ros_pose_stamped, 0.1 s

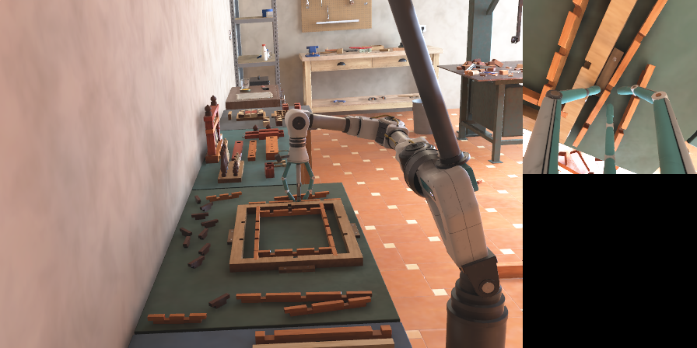R 477 -511 21, 2 3 -100, -2 -100 -3, 36, tips 0 -28 200, 20 12 200, -20 11 200. Base. Camera 549 1380 710, 3 -96 -29, -100 -1 -6
pose: {position: {x: 0.4771, y: -0.5114, z: 0.0209}, orientation: {x: -1.000, y: 0.011, z: -0.011, w: 0.013}}
gripper: {position: 0.0365}
thumb: {thumb_x: 0.0000, thumb_y: -0.0280, thumb_z: 0.1997}
index: {index_x: 0.0198, index_y: 0.0116, index_z: 0.1995}
middle: {middle_x: -0.0200, middle_y: 0.0112, middle_z: 0.1997}
base: {forward: 0.0000, left: 0.0000, turn_left: 0.000}

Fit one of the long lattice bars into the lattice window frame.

pose: {position: {x: 0.4772, y: -0.5063, z: 0.0133}, orientation: {x: -1.000, y: 0.007, z: -0.001, w: 0.003}}
gripper: {position: 0.0448}
thumb: {thumb_x: 0.0000, thumb_y: -0.0409, thumb_z: 0.2017}
index: {index_x: 0.0195, index_y: 0.0112, index_z: 0.1989}
middle: {middle_x: -0.0196, middle_y: 0.0112, middle_z: 0.1989}
base: {forward: 0.0001, left: 0.0000, turn_left: 0.000}
